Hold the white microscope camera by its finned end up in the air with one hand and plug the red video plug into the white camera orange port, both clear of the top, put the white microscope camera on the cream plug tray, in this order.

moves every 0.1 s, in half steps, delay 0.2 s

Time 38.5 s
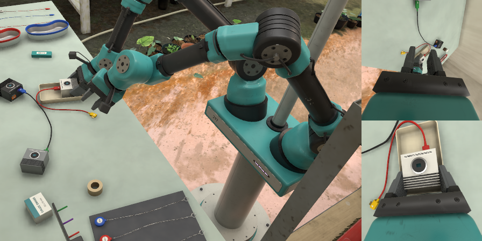C544 R427736517430566474466501594071 L458688449438578504423439519030

R503486500
R506472502
R513450506
R521432509
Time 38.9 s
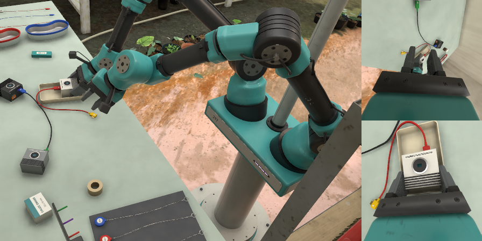C544 R427735517430566474466501594068 L458688449438578504423439519030

R533428514
R540436514501500498521
R534452512
R522474508
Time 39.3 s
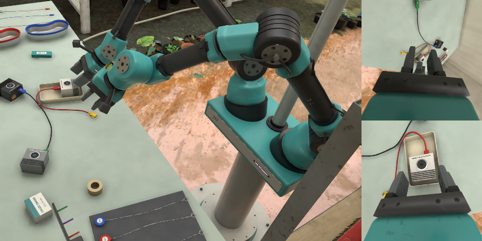C544 R432721519429566474466500594068 L458688449438578504423439519030

R513490506
R504498501
hold
hold
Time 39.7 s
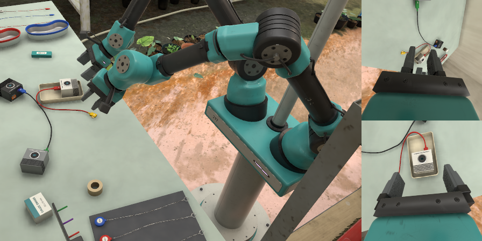C544 R438714521430567475466500594089 L458688449438578504423439519030

hold
hold
hold
hold
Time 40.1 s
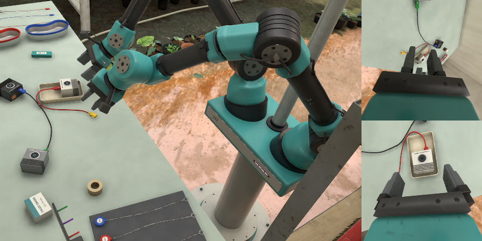C544 R438714521430567475466500594089 L458688449438578504423439519030

hold
hold
hold
hold
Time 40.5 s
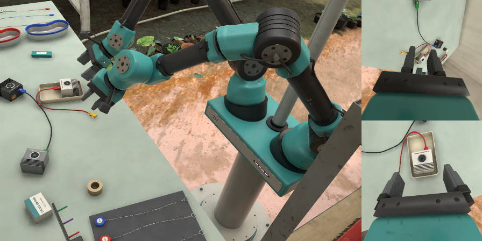C544 R438714521430567475466500594089 L458688449438578504423439519030

done
